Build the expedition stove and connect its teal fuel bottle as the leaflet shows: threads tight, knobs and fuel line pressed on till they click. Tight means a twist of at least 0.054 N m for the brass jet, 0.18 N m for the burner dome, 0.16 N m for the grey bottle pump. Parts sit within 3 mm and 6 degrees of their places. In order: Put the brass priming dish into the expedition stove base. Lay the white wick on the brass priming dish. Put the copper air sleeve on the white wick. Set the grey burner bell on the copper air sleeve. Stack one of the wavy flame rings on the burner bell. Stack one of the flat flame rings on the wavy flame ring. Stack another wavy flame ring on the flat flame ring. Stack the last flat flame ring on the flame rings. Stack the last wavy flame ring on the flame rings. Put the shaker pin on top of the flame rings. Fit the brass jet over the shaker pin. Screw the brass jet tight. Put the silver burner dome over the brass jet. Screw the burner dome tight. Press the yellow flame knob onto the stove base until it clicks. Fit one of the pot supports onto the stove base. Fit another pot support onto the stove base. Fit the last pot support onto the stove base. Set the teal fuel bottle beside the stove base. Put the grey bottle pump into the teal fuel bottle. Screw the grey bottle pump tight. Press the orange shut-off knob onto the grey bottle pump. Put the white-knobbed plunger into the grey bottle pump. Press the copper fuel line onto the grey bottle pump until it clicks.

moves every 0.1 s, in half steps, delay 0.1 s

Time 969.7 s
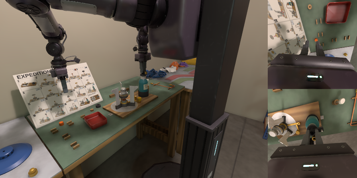C521 R514560485500600500581500558017e571454516 L407565418500600500552500415022e434469354

R504506500498602501500e505524509
R504506499500602500500
R504506499500604500500
R504506500500604500500e503526507
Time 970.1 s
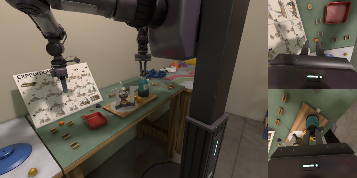C521 R514560485500600500599500484017e572459518 L407565418500600500552500415022e434469354

R504506500500596500500
R504502499500558500500
R504498499500520500511
hold
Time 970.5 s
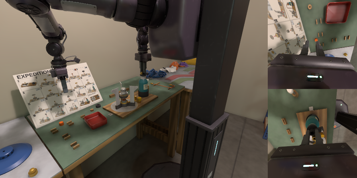C521 R514560485500600500570500428017e573463519 L407565418500600500552500415022e434469354

hold
hold
R504496500
R503484501e501486497
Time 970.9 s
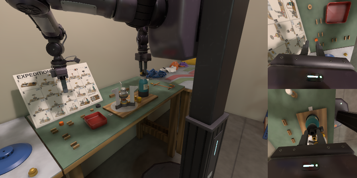C521 R514560485500600500568500427028e573463519 L407565418500600500552500415022e434469354

R502474499500494500500e499464492
R504480499500456500500e496458489
R504494499500418500500e494468489
R502500499500402500500
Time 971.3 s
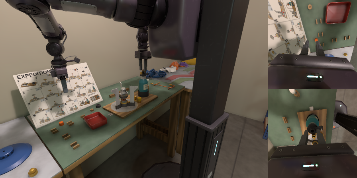C521 R515556485500600500578500438028e574457517 L407565418500600500552500415022e434469354

R503498501500400500500
R503498501500400500500
R504500499501398502500
R504500499501398502500
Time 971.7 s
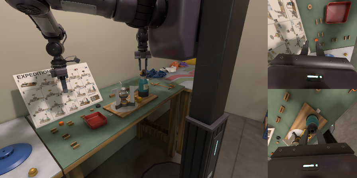C521 R514556485501600500600499509028e573453516 L407565418500600500552500415022e434469354

R504498499500398500500
R504498499500398500500
R503498501500398500500e491478488
R502500499500400500500
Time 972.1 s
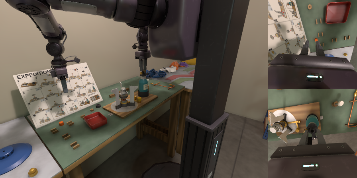C521 R515556485500600500563500578028e572449514 L407565418500600500552500415022e434469354

R502500499500400500500
R504500499500398500500e490478485
R504498499500398500500
R504498499500400500500
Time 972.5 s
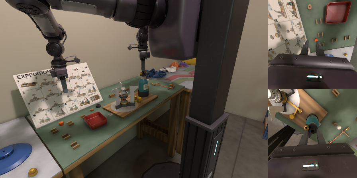C521 R514556485500600500490500599028e570444511 L407565418500600500552500415022e434469354

R503498501500406500500
R503498501500442500500
R504500499498482501500
hold
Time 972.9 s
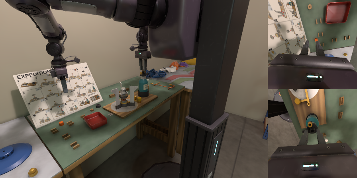C521 R514556485500600500433500574028e569440508 L407565418500600500552500415022e434469354

R504500500500500500500
hold
R502500499
R502512499e489504498
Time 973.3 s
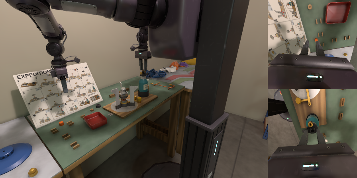C521 R515556485500600500432500573028e569440509 L407565418500600500552500415022e434469354

R502524499
R502518499
hold
R504498500501502502500
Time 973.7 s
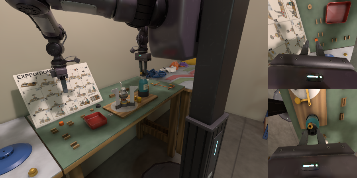C521 R514560485500600500432500573028e567442509 L407565418500600500552500415022e434469354

R504498500501502502472
R504498499500500500500
hold
hold
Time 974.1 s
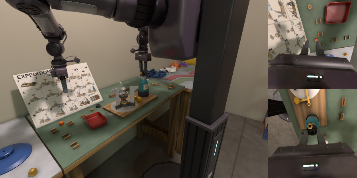C521 R515560485500600500432500574022e567442509 L407565418500600500552500415022e434469354

hold
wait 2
R504504499
R502508499500508500500e501522513
R502508499500544500500e507538523
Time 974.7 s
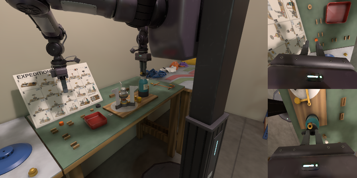C521 R515560485500600500432500574017e567442509 L407565418500600500552500415022e434469354

R504508500500582500500
R503508501498598501500
R503508501501602502500
R504508499501604502500
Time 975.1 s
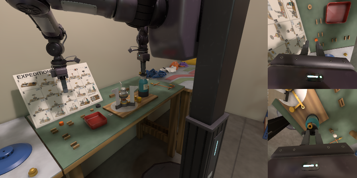C521 R514560485500600500477500597017e570448513 L407565418500600500552500415022e434469354

R504508499500604500500e502526512
R503508501500604500500e499524509
R503508501500602500500e502528510
R504508500500602500500e504528511
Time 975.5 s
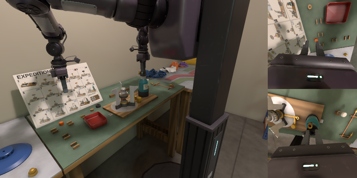C521 R514560485500600500553500585017e571453516 L407565418500600500552500415022e434469354

R504508500500604500500e504530511
R503508501500604500500e500518506
R503508501500604500500e500512504
R504508499500602500500e497518503
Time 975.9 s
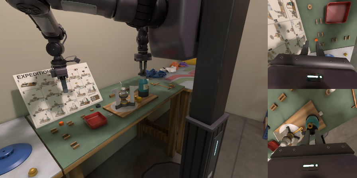C521 R514560485500600500597500522017e572458517 L407565418500600500552500415022e434469354

R504508499501602502500e503524507
R504508500499604503500e505528507
R504508500498596501500e505524507
R504504500500560500500
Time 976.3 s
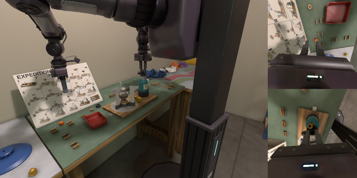C521 R514560485500600500585500447017e573461518 L407565418500600500552500415022e434469354

R504500500500522500511
hold
hold
R504498499
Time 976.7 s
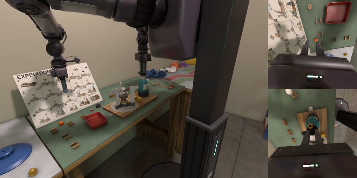C521 R514560485500600500568500427017e574463519 L407565418500600500552500415022e434469354

hold
hold
hold
R502486499e499482496
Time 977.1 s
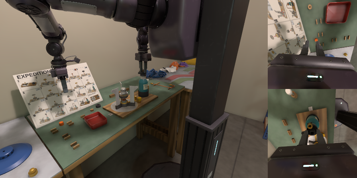C521 R514560485500600500568500427028e574463519 L407565418500600500552500415022e434469354

R504474499500492500500e498460490
R504480499500456500500e496462489
R504494499500418500500
R504500500500402500500
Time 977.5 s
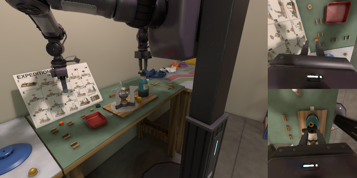C521 R514556484500600500583500445028e574456517 L407565418500600500552500415022e434469354

R503500501500400500500
R502500499500400500500
R502498499501398502500
R504498499500398500500
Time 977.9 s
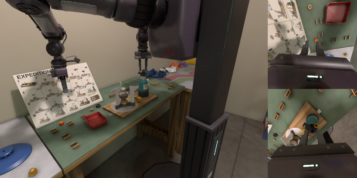C521 R514556485500600500598500519028e573453516 L407565418500600500552500415022e434469354

R504498500500398500500
R502498499501398502500
R504500499500398500500e491478488
R504500500500400500500
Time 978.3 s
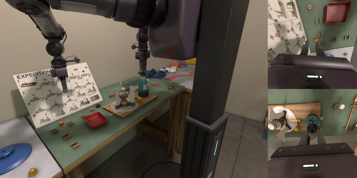C521 R514556485500600500556500583028e572450514 L407565418500600500552500415022e434469354

R503500501500400500500
R502498499500398500500e490476485
R502498499500398500500
R504500499500398500500
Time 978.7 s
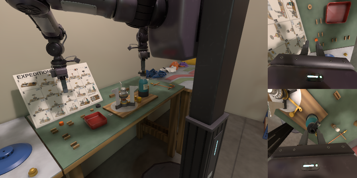C521 R514556485500600500481500598028e570444511 L407565418500600500552500415022e434469354

R504500499500406500500
R504498500500444500500
R504498500498482501500
hold
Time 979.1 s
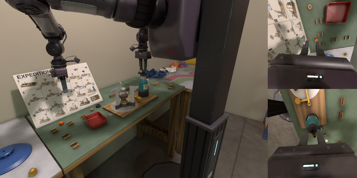C521 R515556485500600500432500574028e569441509 L407565418500600500552500415022e434469354

R502500499500500500500
hold
hold
R504512499e489504498
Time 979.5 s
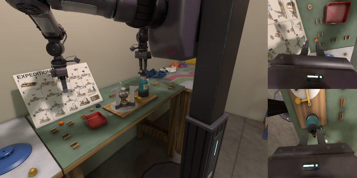C521 R514556485500600500432500573028e569441509 L407565418500600500552500415022e434469354

R504524500501500502472
R503518501
R503506501500500500500
hold
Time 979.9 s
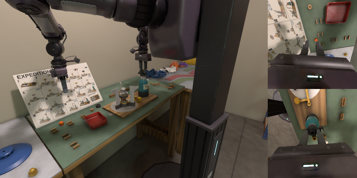C521 R514560485500600500432500573028e567442509 L407565418500600500552500415022e434469354

R504498499
hold
R504500499
R504510499
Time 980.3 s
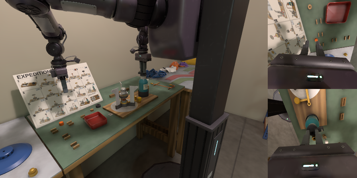C521 R514560485500600500432500573017e567442509 L407565418500600500552500415022e434469354

R502520499500508500500
R502522499500546500500
R504520500498586501500
R503520501498602501500
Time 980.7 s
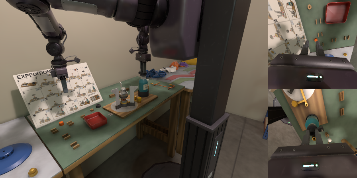C521 R514560485500600501452499588017e567444510 L407565418500600500552500415022e434469354

R503520501498606501500e499536515
R504520499498606501500e501534515
R504520499498606501500e502538516
R504520499498606501500e501538515
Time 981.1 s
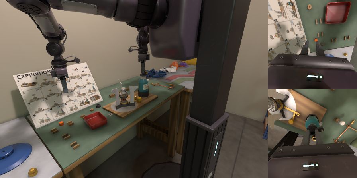C521 R514560485500600501530499596017e569449513 L407565418500600500552500415022e434469355

R504520500498608501500e503538514
R504520500498608501500e503538514
R503520501498606501500e503538514
R503520501499606503500e504536511
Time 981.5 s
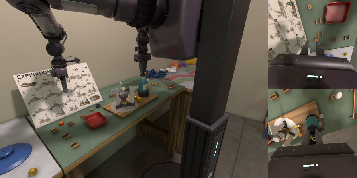C521 R514560485501600501590499544017e570455516 L407565418500600500552500415022e434469355

R504520499499608503500e504534509
R502520499499608503500
R503520501499608503500
R503520501499606503500
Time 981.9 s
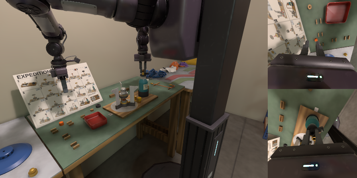C521 R514560485501600500594499465017e572460518 L407565418500600500552500415022e434469355

R503518501501598502500e503528507
R503508501501562502500e504512505
R504498500501524502500e503502501
hold
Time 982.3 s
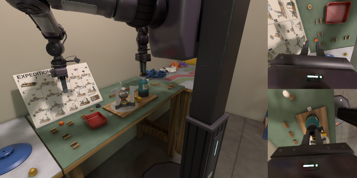C521 R514560485501600500560499420017e573464519 L407565418500600500552500415022e434469354

R504496500
hold
hold
hold
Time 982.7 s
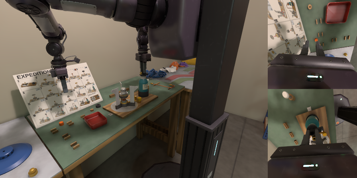C521 R515560485500600500559500419017e574464519 L407565418500600500552500415022e434469354

hold
R501500502
hold
R501498502
hold
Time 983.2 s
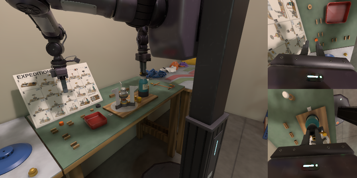C521 R514560485500600500559499419017e574464519 L407565418500600500552500415022e434469354

hold
R503498501
R503496501
R503494501e499488498
R503494501501484502500e495470491
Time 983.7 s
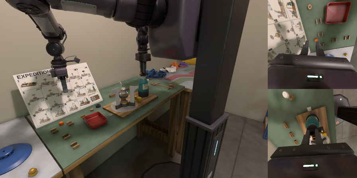C521 R514560485500600499559499419017e574464519 L407565418500600500552500415022e434469354

R502496499503458501500
R502496499503438501500
R502498499501432502500e496484495
R503498501501448502500
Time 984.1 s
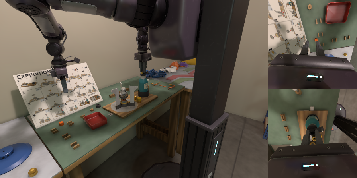C521 R514559485501600500583499445017e573459518 L407565418500600500552500415022e434469354

hold
R502498499501496502500
R502498499
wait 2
R502502499
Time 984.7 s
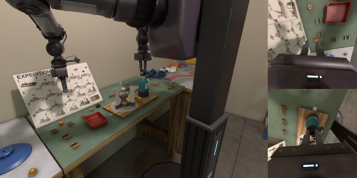C521 R514559485500600500591500459017e572457517 L407565418500600500552500415022e434469354

R502508499
R503514501
R504518500
R504520500501518502500
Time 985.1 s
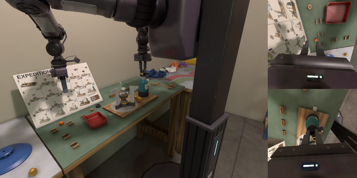C521 R514560485500600500591500459017e572458517 L407565418500600500552500415022e434469354

R503520503500546500500
R503520503500564500500e498522505
R503520503501570502500e500520504
R503512503501554502500
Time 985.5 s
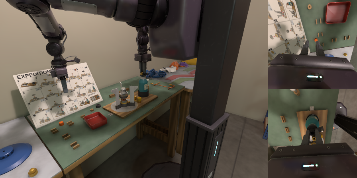C521 R514560485500600500572500431017e572460518 L407565418500600500552500415022e434469355

R503502503
R505496502
hold
hold
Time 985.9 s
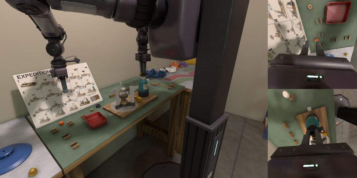C521 R514560485500600499560499420017e573461518 L407565418500600500552500415022e434469354

hold
R502498499503502501511
hold
R503498501500500500500
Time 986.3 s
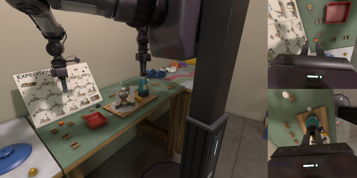C521 R514560485500600500559500419017e573461518 L407565418500600500552500415022e434469354

R503498501
hold
hold
hold
R504486499 L498516490500492500500
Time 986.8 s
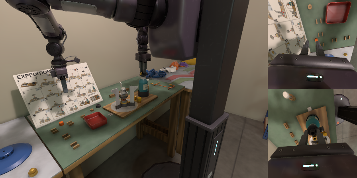C521 R514560485500600500559500419028e573461518 L407565418500600500552500415022e434469354

R502466499 L490544478500478500515
R510462522500498500500 L484566470500468500500e496530501
R523472560500496500500 L482576464501466502500e497538499
R532480584500494500500 L482582464501464502500
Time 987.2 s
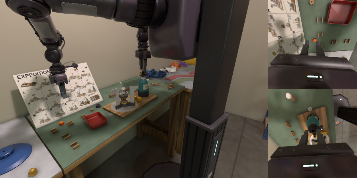C521 R515555487500600500559500420028e576458518 L405574414500600500564500423022e434473354

R535486592500494500500 L481584467501464502500
R535490594500494500500e550492502 L484578470500468500500
R533492592500494500500 L486564473500472500500
R532494590502494499500 L491540482501458502500e499526509
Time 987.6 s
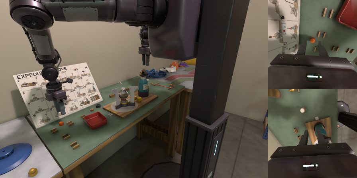C521 R522551507500600500563500422028e590456520 L400593406500600499582499443037e433479356

R534498590502494499500 L499516492501430502500e502518499
R536502589500494500500 L502500495501412502500
R534506590500494500500 L504496500501408502500
R533510592502494499500 L504498500500408500500
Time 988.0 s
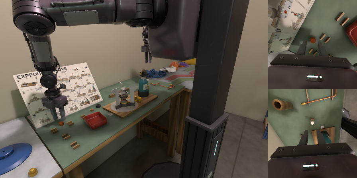C521 R528551527500600499567499426028e598456520 L398599404500600500599500489037e433483356

R532514590502494499500 L503498501500408500500
R530512579501494502500e496504501 L502498499500408500500
R525510561501496502500 L502498499501408502500
R514504537 L502504499501432502500
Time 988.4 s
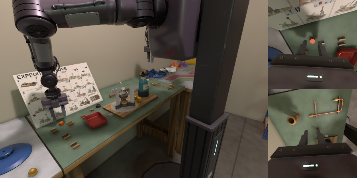C521 R535554547500600499570499429028e600458520 L399599404500600499582500557037e434484355

R508502514502498499500 L503516497500472500500
L502516499
L502506499
L504500499
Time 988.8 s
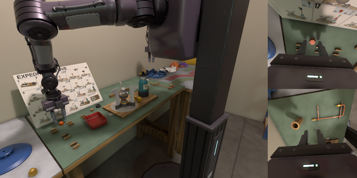C521 R537555552500600500571500430028e599458520 L399601404500600500562500579037e434486356

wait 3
R504500499
L503498501
R503500497
L503496501
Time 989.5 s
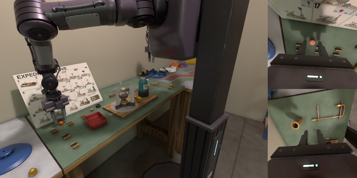C521 R537555552500600500571500430028e599458520 L399601404500600500562500579037e434486356

hold
hold
L503508497
L504518494
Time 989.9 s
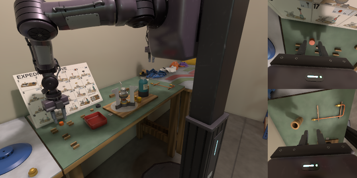C521 R537555552500600500571500430028e599458520 L399601404500600500562500578037e433486356

L505522496
L504520499
hold
L503500501
